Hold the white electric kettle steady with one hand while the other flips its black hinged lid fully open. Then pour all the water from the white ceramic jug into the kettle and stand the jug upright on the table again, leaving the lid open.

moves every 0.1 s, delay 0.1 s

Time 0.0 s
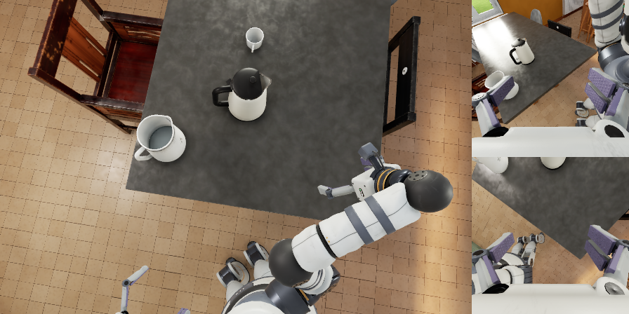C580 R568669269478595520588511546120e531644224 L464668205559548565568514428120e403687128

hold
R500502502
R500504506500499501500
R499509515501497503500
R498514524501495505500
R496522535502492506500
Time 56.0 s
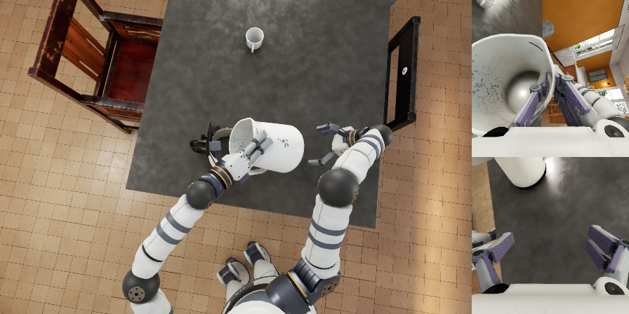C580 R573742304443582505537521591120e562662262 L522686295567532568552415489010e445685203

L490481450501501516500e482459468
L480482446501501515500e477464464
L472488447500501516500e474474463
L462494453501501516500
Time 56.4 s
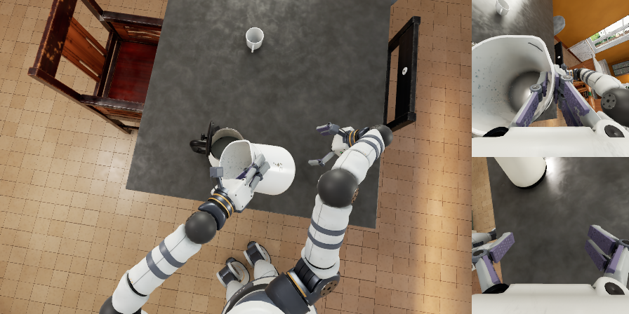C580 R573742304442582504537521591120e562663262 L517680276558546568569429489009e439669191

L454503460501501517500
L446513472501501517500
L444518482500501516500
L442524493500501515500
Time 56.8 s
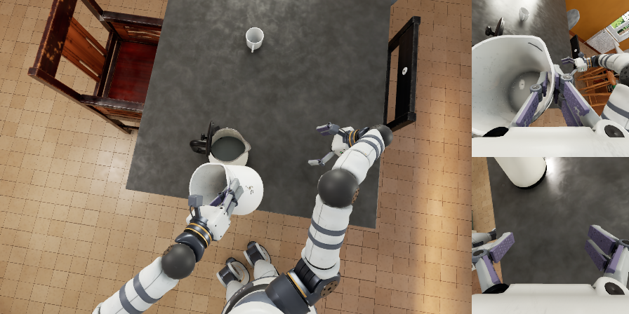C580 R573742304442582504537521591120e562662262 L499682262546557568584447488009e427664177

L443528501500501514500
L443532510500501514500
L446533516500501514500
L448534523500500513500
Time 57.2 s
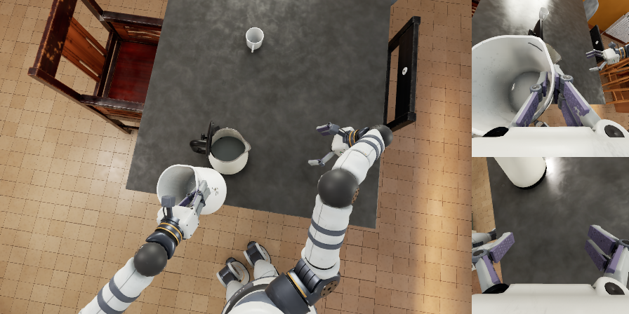C580 R573742304443582505537521591120e562662262 L477693263535564568592464486009e418670171

L452534528501500512500
L457535533501500511500
L463536537501500510500
L469538540500500509500
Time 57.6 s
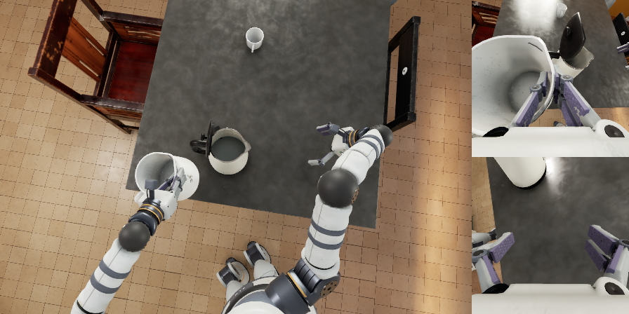C580 R573742304443582505537521591120e562662262 L459708275526568569596478485009e415678174

L474538543500500509500
L480535543501499508500
L486530544501499507500
L492525543501500506500
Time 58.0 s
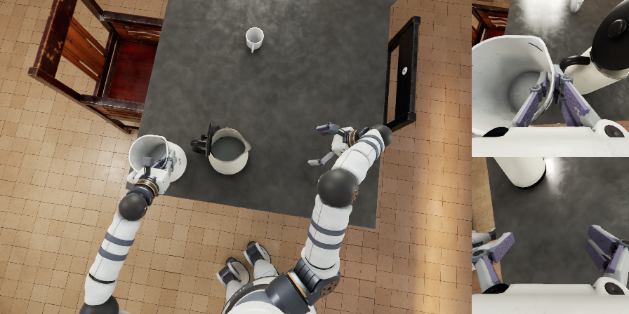C580 R573742304443582505537521591120e562662262 L449722292520570569598487485009e419687185

L496520542501500505500
L499516538501499505500
L500512532501499504500
L501508523
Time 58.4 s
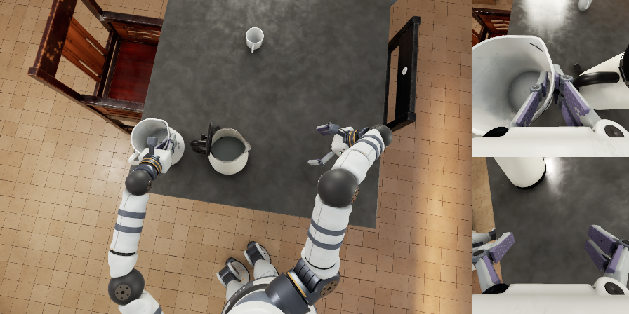C580 R573742304443582505537521591120e562662262 L447731307516571568598492484009e432695199

L501505515501499503500
L501502508
hold
L500499500
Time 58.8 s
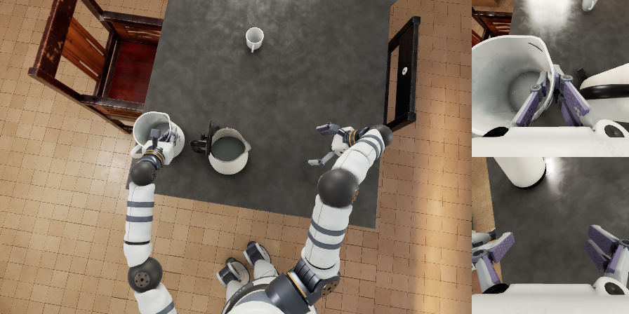C580 R573742304443582505537521591120e562662262 L447733313514571569599495485009e443699206

L500498499500500502500
hold
L500498500500501503500
hold
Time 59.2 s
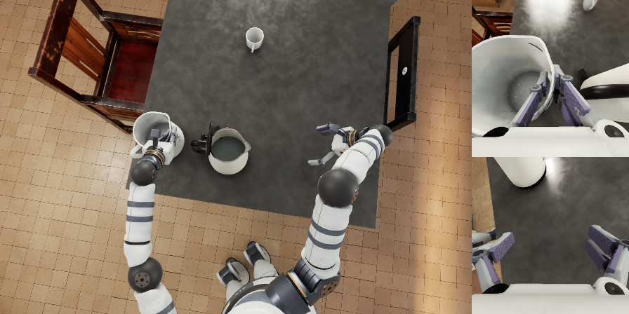C580 R573742304443582505537521591120e562662262 L447733313514571569599495485009e443698206

hold
hold
hold
L500498500500500502500
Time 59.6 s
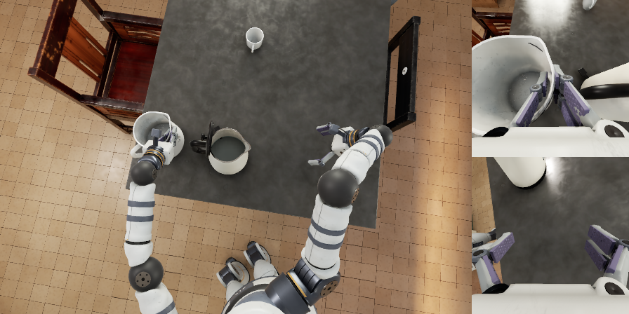C580 R573742304443582505537521591120e562662262 L447733313514571569599496484009e443698206

hold
hold
hold
hold
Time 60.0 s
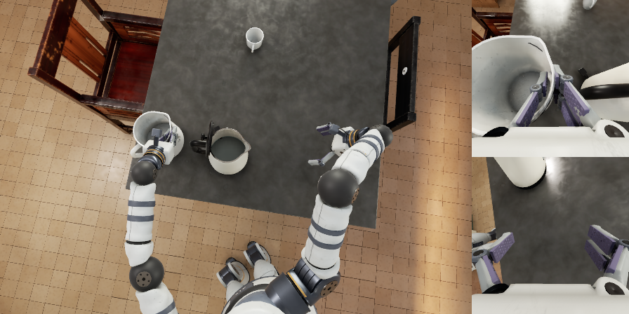C580 R573742304443582505537521591120e562662262 L447733313513571569599497484009e444698206

hold
hold
hold
hold
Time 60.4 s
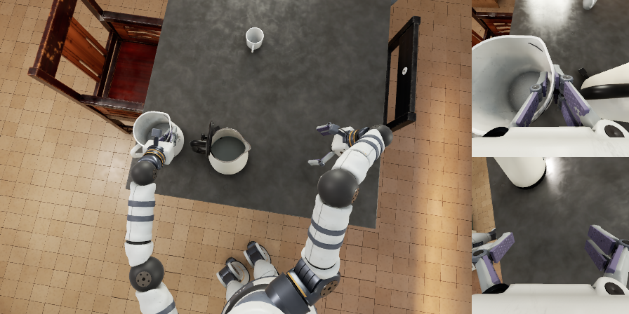C580 R573742304443582505537521591120e562662262 L447733313513571569599497484009e444698206

hold
hold
hold
L500502499
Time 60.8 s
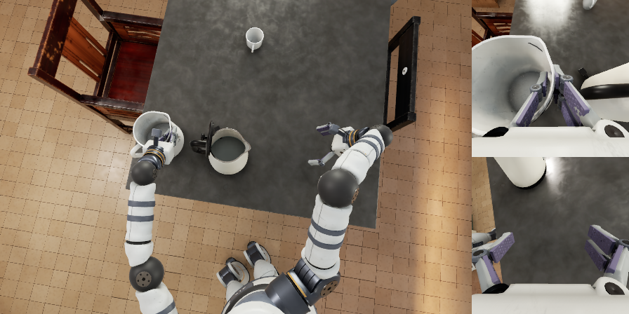C580 R573742304443582505537521591120e562662262 L447733313513571569599497484009e444698206

L500505499
L500512500
L500515500
L501516500
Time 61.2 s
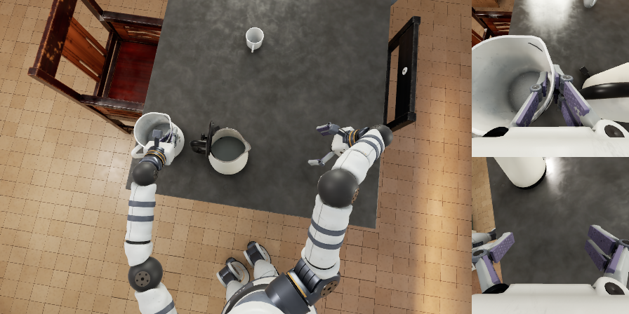C580 R573742304443582505537521591120e562662262 L447736313513571569599497484009e443700206

L500512499
L500509499
L499506500500500500540
hold
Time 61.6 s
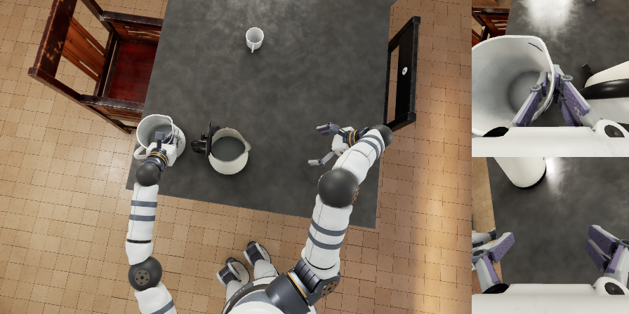C580 R573742304443582505537521591120e562662262 L448741313513571569599497484009e442702206

hold
hold
hold
hold
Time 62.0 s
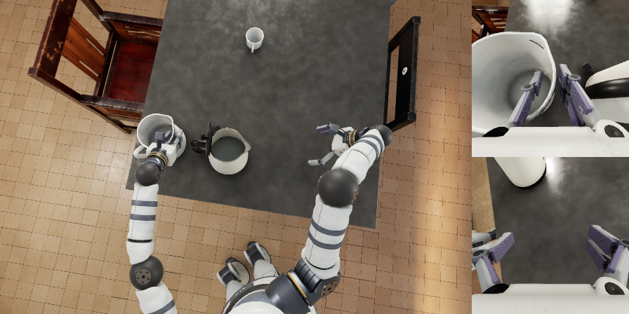C580 R573743304443582505537521591120e562662262 L447742313514572568599496484042e442703206

hold
L500500500
R499500501500500500487 L500500500
R495498503501499502500 L500496500
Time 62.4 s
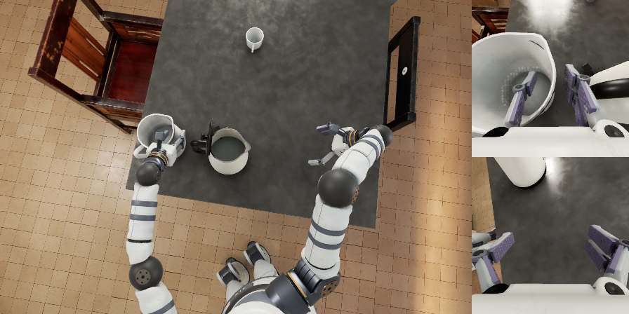C580 R573742304443582505537521591120e562662262 L447742313514571569599497484050e442703206

R488495506503498504471 L500492499
R476489512505497507500 L500484498
R464484518507496510460e493499499 L500477498500500501507
R452480523509496513460e489499499 L500468497
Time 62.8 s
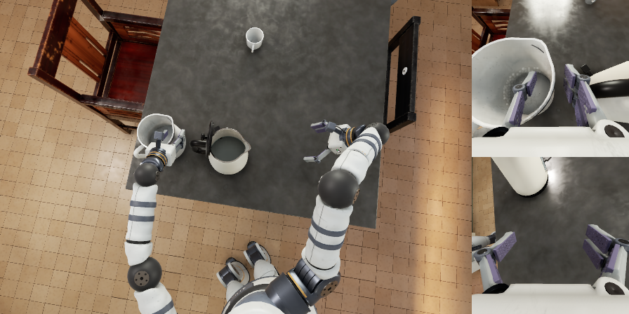C580 R566740307437578506533519592107e562662262 L447738312513571569599497484050e441701205

R445479524511496514460 L500464495500500500529
R440476521511497513480 L499463488
R438476517511499510486 L499468479500500500532
R437477512510502507500 L498474468
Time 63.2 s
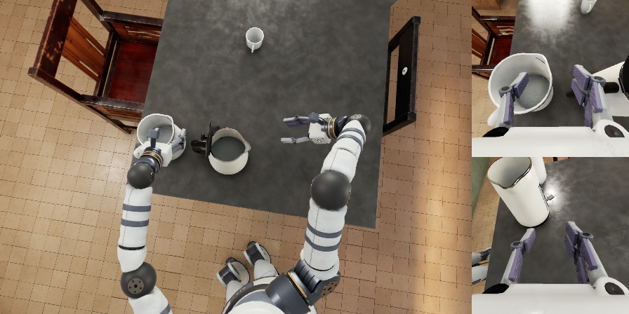C580 R545731316425565512525511596052e557661260 L447724309513571569599497484082e440694203

R437478507509505504500e457488479 L498478460500500500531
R437479501509508500500e446487469 L499482453
R438481496508510496500 L499485451
R443483491507510493500 L499487454
